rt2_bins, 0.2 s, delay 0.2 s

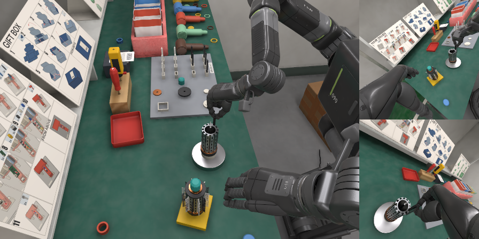R 467 -8 190, 8 -5 -100, 85 -52 10, 0, tips 15 40 124, 16 53 125, 7 45 62, -10 43 56, -22 42 51. L 436 351 333, -9 -15 -98, -86 50 0, 96, tips 15 12 123, 21 -106 124, 4 -106 125, -13 -107 122, -28 -104 102. Base. Camera 594 593 840, -1 -67 -74, -100 6 -3

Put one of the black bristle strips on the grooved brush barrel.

0 131 127 126 128 129 156 254 128 128 128 128 128 128 128 128 128 128 128 128 128 128 128 128 128 128 128 128 128 0 128 128 128 128 128 128 128 128 128 128 128 128 128 128 128 128 128 128
